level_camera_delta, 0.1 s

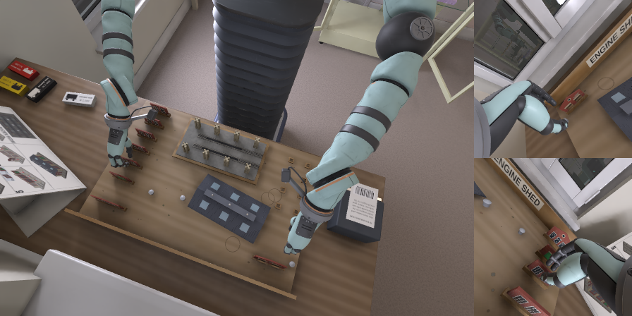R -289 690 290, -2 100 -6, -33 -7 -94, 14, tips 13 26 105, 18 53 105, 4 52 105. L 149 610 63, 0 100 0, 33 0 94, 20, tips 13 -17 104, 13 -62 106, 6 -36 62. Base. Camera 758, 4 92 40, 100 -4 0

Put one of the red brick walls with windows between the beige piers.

R500507500500500500491t500505500i500495500m500495500 L500500500500500500501t500500500i500500500m500500499 B500500500
